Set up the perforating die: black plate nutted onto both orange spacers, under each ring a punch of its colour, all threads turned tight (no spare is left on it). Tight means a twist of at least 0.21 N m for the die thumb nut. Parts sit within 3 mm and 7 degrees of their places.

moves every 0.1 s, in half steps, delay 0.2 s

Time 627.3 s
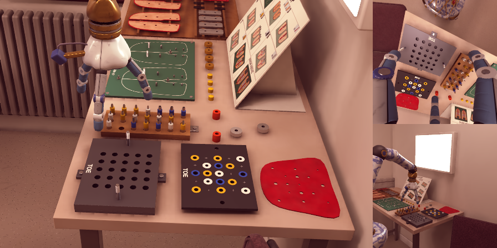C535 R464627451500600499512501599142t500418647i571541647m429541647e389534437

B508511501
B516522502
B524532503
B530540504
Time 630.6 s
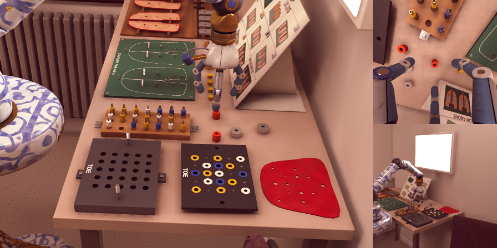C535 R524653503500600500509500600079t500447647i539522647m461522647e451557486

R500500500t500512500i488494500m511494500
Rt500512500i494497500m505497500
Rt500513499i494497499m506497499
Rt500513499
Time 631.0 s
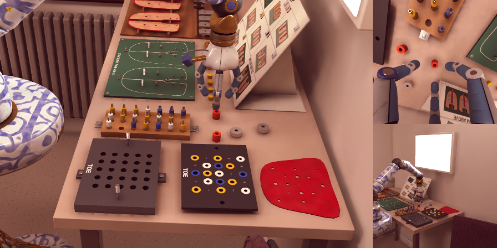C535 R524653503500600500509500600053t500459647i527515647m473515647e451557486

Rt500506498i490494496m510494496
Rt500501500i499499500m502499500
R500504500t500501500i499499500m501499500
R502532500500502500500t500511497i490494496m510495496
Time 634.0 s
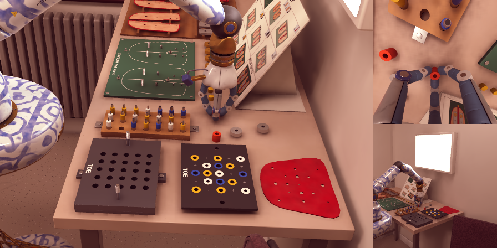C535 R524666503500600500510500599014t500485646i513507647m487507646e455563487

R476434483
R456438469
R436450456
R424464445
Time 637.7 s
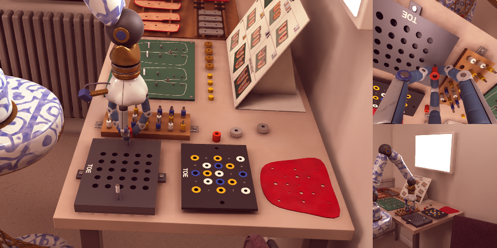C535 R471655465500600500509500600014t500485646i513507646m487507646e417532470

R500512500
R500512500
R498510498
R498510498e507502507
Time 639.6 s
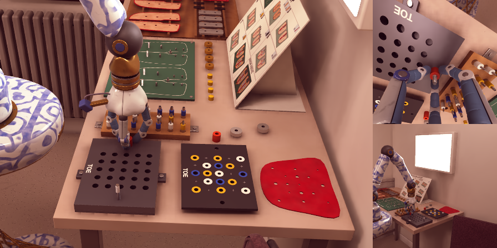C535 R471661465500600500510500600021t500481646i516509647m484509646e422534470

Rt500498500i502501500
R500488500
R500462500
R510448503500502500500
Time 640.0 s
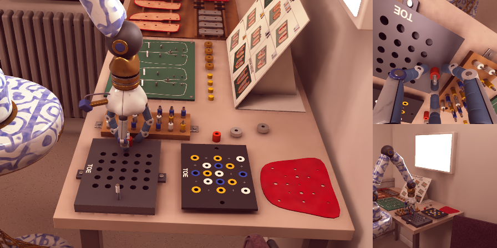C535 R471661465500600500510500600032t500476646i521512647m479512647e422534470

R538458511500510500500
R565478518500518502500
R581490522500520502500
R588494525500520500500
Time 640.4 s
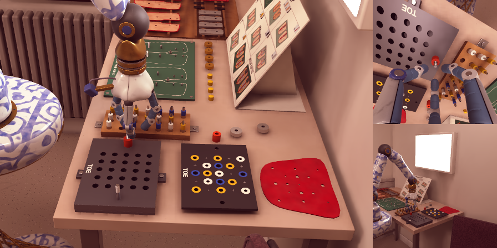C535 R476652466500600500514500599032t500476646i521512647m479512647e417532471

R588496525500520498500
R588500525500522498500
R588502525502522498500
R588504525502520500500
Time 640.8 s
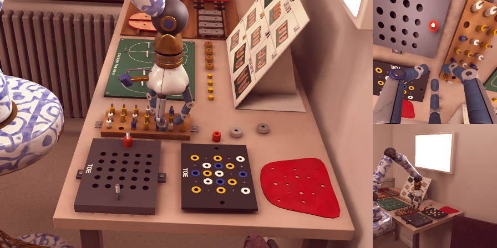C535 R495651471500600500529501596032t500476646i521512647m479512647e429537473

R588504525500520500500
R584508523500520498500
R571514521500520498500
R550518514500516498500
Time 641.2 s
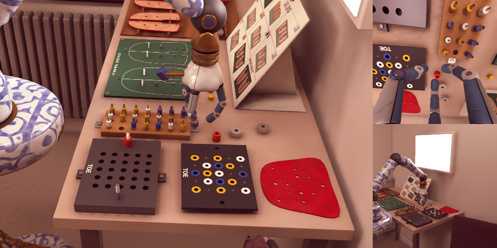C535 R514652477499600500544501590032t500476646i521512647m479512647e442547477

R525518507
R506512501
R500506500
R500504500
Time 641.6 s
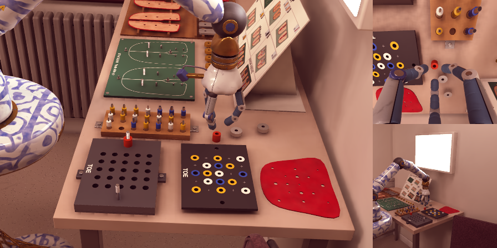C535 R523656479499600500552501586032t500476646i521512647m479512647e450556479

hold
R500500498
hold
hold
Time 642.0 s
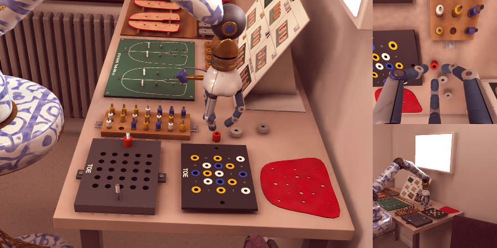C535 R523656479500600500552500586032t500476646i521512647m479512647e451556479

hold
R500522498
R500542498
R500542498
R500528500
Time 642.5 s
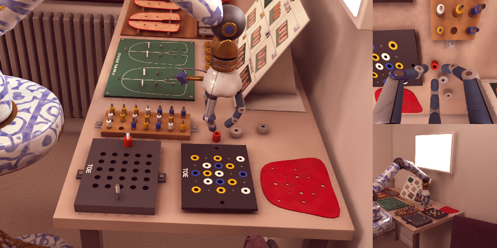C535 R523658479500600500552500586032t500476646i521512647m479512647e451556479

R498520500
R500514500
R500508500
R500504500
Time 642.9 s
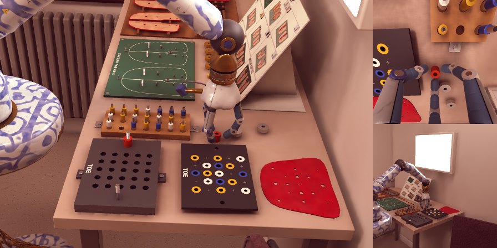C535 R523665479500600500552500586032t500476646i521512647m479512647e454559479

hold
hold
hold
Rt500504500i495497500m505498500
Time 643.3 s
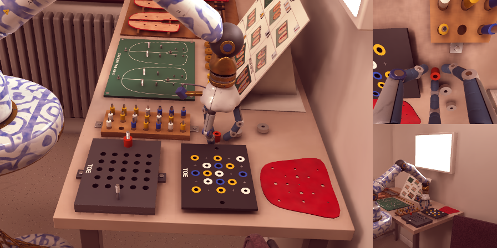C535 R523666479500600500552500586032t500476646i521512647m479512647e454560479

hold
Rt500505500
Rt500504500i495497500m505497500
Rt500504500i495497500m504497500
Rt500504500i495497500m504497500
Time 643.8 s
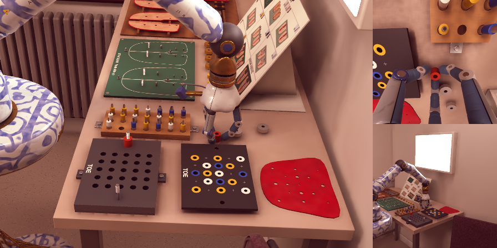C535 R523666479500600500552500586022t500481646i516509647m484510647e454560479

Rt500504500i499499499m501500499
Rt500501499i496498498m504498498
Rt500504498i492496496m508496496
Rt500507496i488493494m512493494
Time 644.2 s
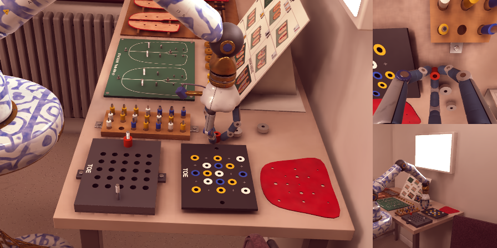C535 R523666479500600500552500586017t500484647i514508647m485508647e454560479

R500498500t500508496i488493493
R500496500i488494494
R500480500
R500456500
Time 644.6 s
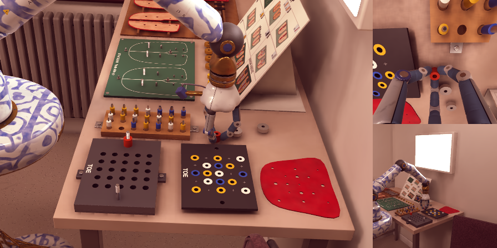C535 R523666479500600500552500586014t500484646i513506646m487507646e454560479

R491440491
R477438475
R460444455e456452486
R444454439e451450480
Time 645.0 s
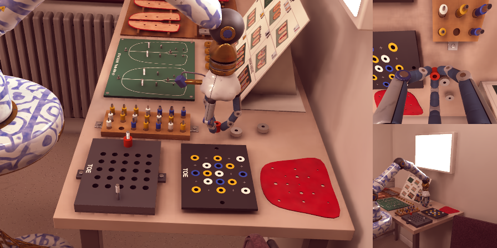C535 R522657478500600500552500586014t500484646i513507647m486507646e451556478

R436468430500502500500
R434478426
R432482424
R432486424
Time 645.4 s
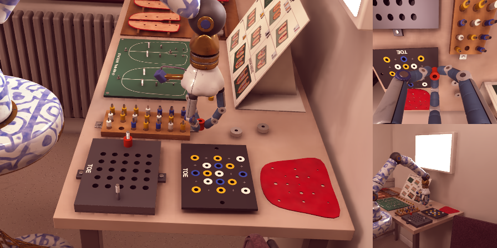C535 R510648464501600500552500585014t500484646i513507647m486507646e441545474

R432490424
R432492424
R432494424
R434496424
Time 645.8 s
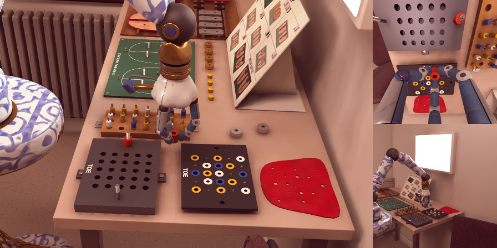C535 R495645448501600500552499585014t500484646i513507647m486507646e430538467

R434498424
R432500424500502502500
R436506430
R446512440
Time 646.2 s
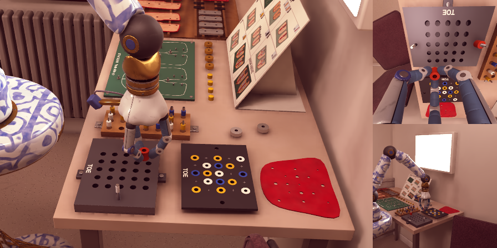C535 R480645431501600500552499585014t500484646i513507647m486507646e422534462

R462516458
R484520482
R498518496
R500514500
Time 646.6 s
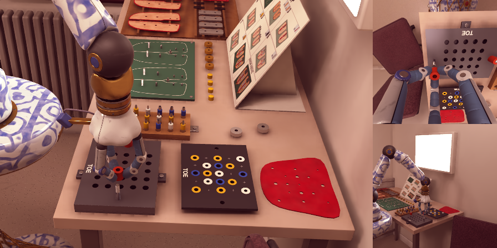C535 R470647420500600501553499585014t500484646i513507647m486507646e418533458

R500508500
Ri488496494
hold
hold
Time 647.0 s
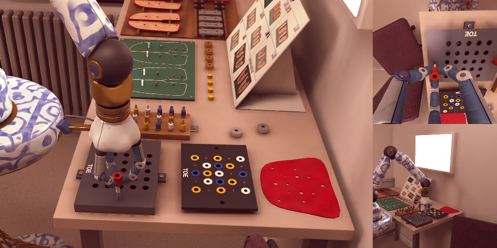C535 R470650420500600500553500585014t500484646i513507647m486507646e420534457

R500502500
R500506500
R498510500
R498512500
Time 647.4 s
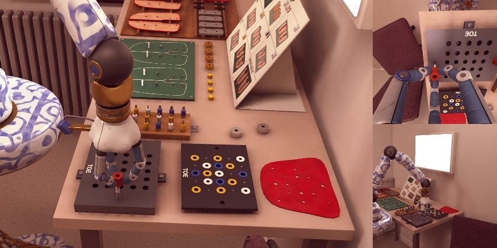C535 R470651420500600500553500585014t500485646i512507647m486507646e420534457

R500512500
R500512500
R500510500
R500510500
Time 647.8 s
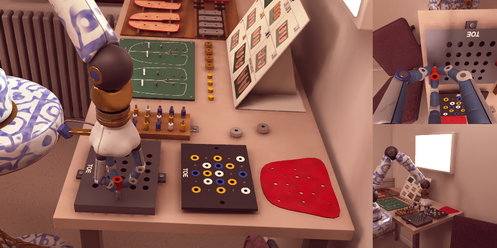C535 R470653420500600500553500585014t500485646i512507647m486507646e422535456

R500510500
R500512500
R500512500i489494494m512495494
R500512500
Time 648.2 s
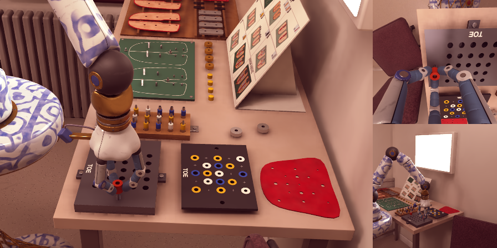C535 R470655420500600500553500585014t500485646i512507647m486507646e423536456

R500510500
R500510500
R500512502
R500512502
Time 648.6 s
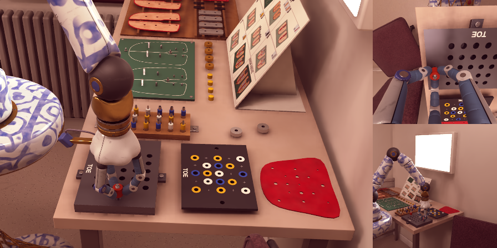C535 R470658420500600500553500585014t500485646i513507647m487508646e424537455

R498510500
R500510500
R500510500
R500506500
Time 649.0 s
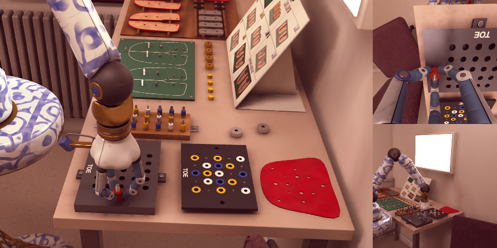C535 R470661420500600500553500585014t500485646i513507647m487508646e426538454

R500500500
hold
hold
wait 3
Ri488496494
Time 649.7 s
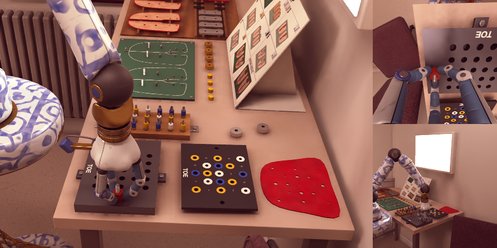C535 R470661420500600500553500585014t500485646i513507646m487508646e426538454

Rt500503499i494498498m505497498
Rt500499500i500499500m500500501
Ri501500500m499501500
Rt500498500i501501500m499501500
Ri502501499m498501499
Rt500497500i503502500m497502500
Ri503502500
Ri503502500
Rt500499500i502502500m499501500
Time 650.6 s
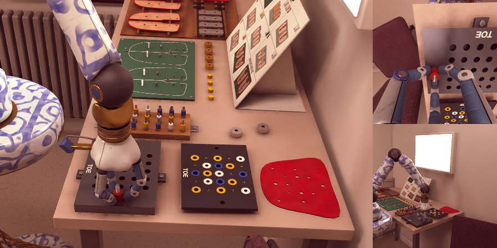C535 R470661420500600500553500585020t500482646i515508646m484509647e426538454

Rm499501500
R500490500t500499501
R500474500
R500460500
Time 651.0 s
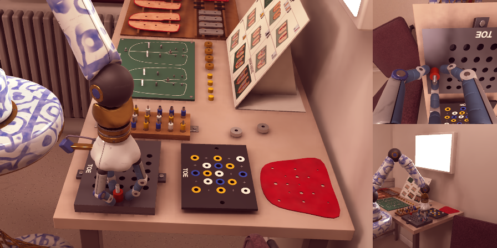C535 R470661420500600500553500585026t500480646i518510647m482511647e426538454

R498452500
R497456521500496500500
R494466551500488500500
R494478577500482500500
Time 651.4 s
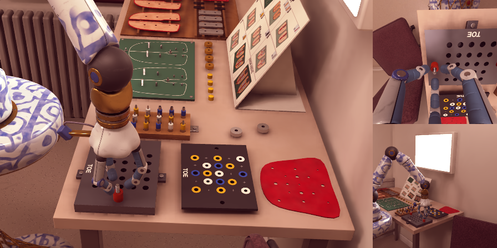C535 R470652421500600500553500585027t500479647i518511647m482511647e422535456

R494488594500480500500
R491494600500480500500
R491496600500480500500
R490496598500480502500
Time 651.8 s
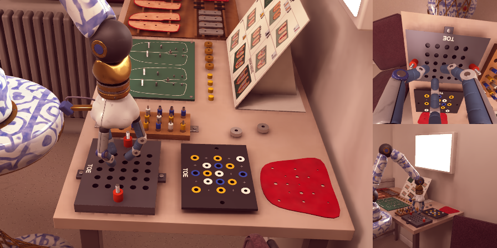C535 R469648438501600500541500591027t500479647i518511647m482511647e414531463

R491498600502480502500
R491502600502480500500
R493504600502480500500
R491506600502480502500
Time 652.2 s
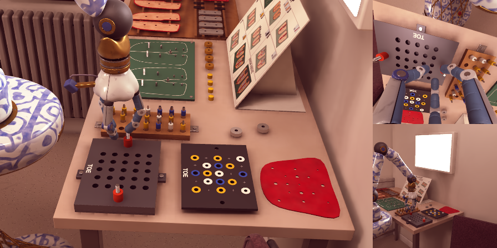C535 R467648460500600499527501596027t500479647i518511647m482511647e409529469

R492508598502480500500
R491512590502480500500
R493518573502482500500
R496520549502488500500
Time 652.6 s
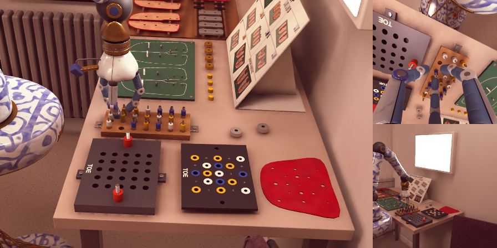C535 R465649481501600499513501599027t500479647i518511647m482511647e407528474

R499518520
R499514504
R500508498500500500500
R502504498
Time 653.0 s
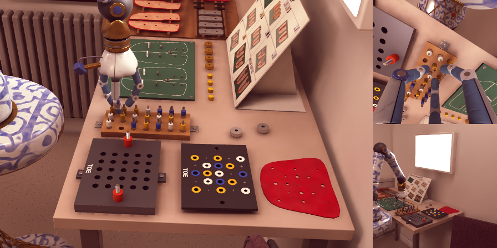C535 R464653490501600500505500600027t500479647i518511647m482511647e411530476

hold
R500500500
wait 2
Rt500501500i499500500m501499500
R504502501t500503500i498499500m502498500
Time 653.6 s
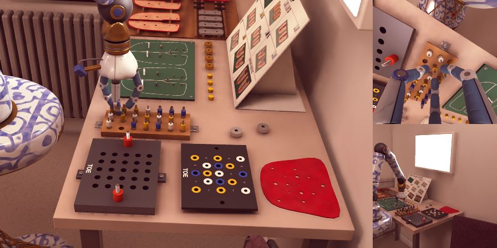C535 R464654490501600500505500600027t500479647i518511647m482511647e412530476

R506506503t500505498i495497498m505497498
R504516503t500503500i498499500m502499500
R500524502t500502499i498499499m502499499
R500526500t500504499i496497498m505497498
R500522500t500499500i501500500m501500500
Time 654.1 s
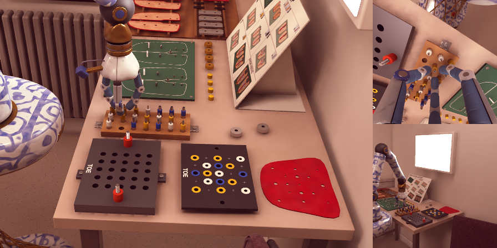C535 R465656490501600500505500600019t500483646i515509646m485509646e414531477

R500516500t500502499i497498499m503498499
R500510500t500499501i501501502m499501502
Rt500501500i499500500m501499500
Rt500504499i495498498m505497498
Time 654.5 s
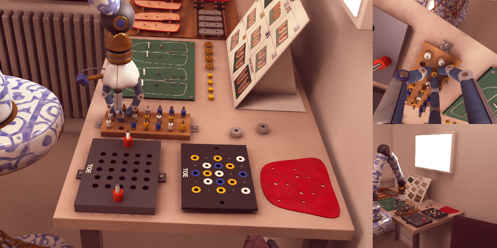C535 R465661490500600500505500600016t500484646i514508645m487508645e418532477

Rt500499500i500500501m499500500
Rt500499501m498501501
Rt500497502i503501502
Rt500499501
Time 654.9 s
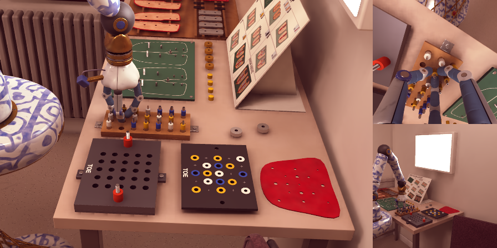C535 R465661490501600500505500600011t500486645i512507645m489506645e419532478

Rt500502500i497498500m502499500
R500502498t500506500i495497500m504498500
R502502498
R502502498t500506500i495497500m504498500
Rt500502499i496498498m503498499
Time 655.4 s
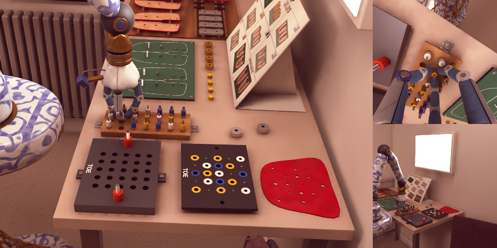C535 R465662490501600500505500600012t500486647i512507647m488507647e419532477

R500498500t500505497i492496495m507496496
R500494500t500508495i488493492m511493493
R500482500t500509495
R500466500
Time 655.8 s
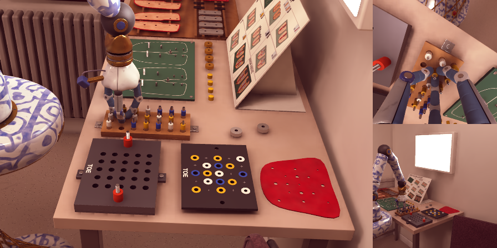C535 R465662490501600500505500600008t500488647i510506647m489506647e419533477

R500452500
R501446496
R504450471500498502500
R507460443
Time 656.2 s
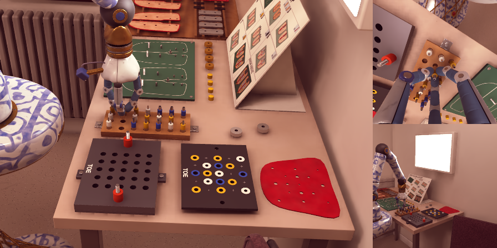C535 R465655490501600500505500600007t500489647i510505647m490506646e413530476

R512474420
R512486408
R514498403
R514508405
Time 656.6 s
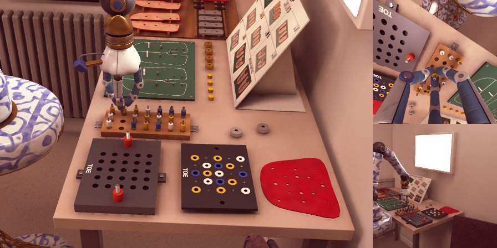C535 R467646479500600500504500600007t500489647i510505647m490506646e407528473

R512520420
R508528438
R506536465
R503540490
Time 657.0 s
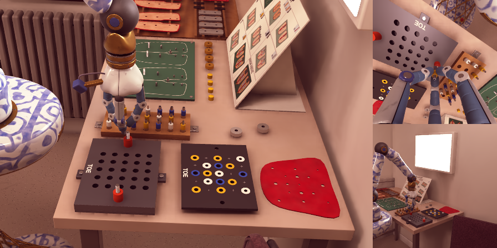C535 R469648460500600501504499600007t500489647i510505647m490506646e411529469

R500532500
R498522500
R498514500
R500508500
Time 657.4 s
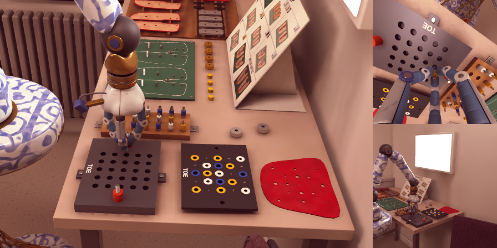C535 R470655455500600500504500600007t500489647i510505647m490506646e417532466

hold
hold
R500500500
hold
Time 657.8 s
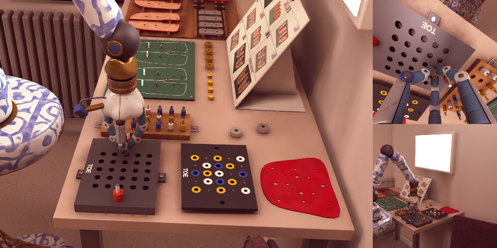C535 R470658455500600500504500600007t500489647i510505647m490506646e419532466

hold
hold
R502496502
R506494501
